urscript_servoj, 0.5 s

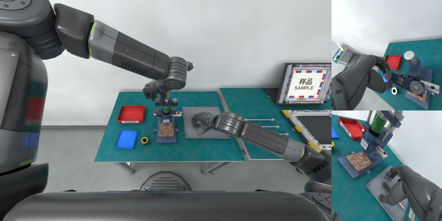R joints 31 57 -54 133 31 -70 47, 361 -176 911, 0 0 -100, 94 35 0, 50, tips 15 14 124, 23 79 125, 6 79 125, -10 40 66, -21 39 59. L joints 119 6 -117 105 88 -89 138, 429 37 1059, 0 0 -100, -69 -73 0, 28, tips 14 -25 124, 24 -69 125, 5 -68 125, -10 -42 57, -22 -41 51. Torso joints 358. Base. Head 0 52. Camera 69 -3 1443, 61 0 -79, 0 -100 0
servoj([0.5493, 0.9961, -0.9389, 2.3253, 0.5495, -1.2256, 0.8218]) # right
rq_move(122) # right
set_thumb([0.015, 0.014, 0.124]) # right
set_index([0.023, 0.079, 0.125]) # right
set_middle([0.006, 0.079, 0.125]) # right
set_ring([-0.010, 0.040, 0.066]) # right
set_little([-0.021, 0.039, 0.059]) # right
servoj([2.0772, 0.1120, -2.0504, 1.8267, 1.5342, -1.5512, 2.4171]) # left
rq_move(180) # left
set_thumb([0.014, -0.025, 0.124]) # left
set_index([0.024, -0.069, 0.125]) # left
set_middle([0.005, -0.068, 0.125]) # left
set_ring([-0.010, -0.042, 0.057]) # left
set_little([-0.022, -0.041, 0.051]) # left
set_torso([0.358])
set_base([0.000, 0.000, 0.0000])
set_head([-0.0013, 0.9085])

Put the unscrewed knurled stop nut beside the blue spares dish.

servoj([0.5492, 0.9991, -0.9376, 2.3261, 0.5516, -1.2235, 0.8214]) # right
rq_move(121) # right
set_ring([-0.010, 0.040, 0.065]) # right
servoj([2.0652, 0.4915, -2.0584, 2.0901, 1.1462, -0.9608, 1.4362]) # left
rq_move(175) # left
set_thumb([0.015, -0.024, 0.125]) # left
set_index([0.023, -0.069, 0.126]) # left
set_middle([0.006, -0.070, 0.125]) # left
set_ring([-0.009, -0.039, 0.064]) # left
set_little([-0.021, -0.039, 0.058]) # left
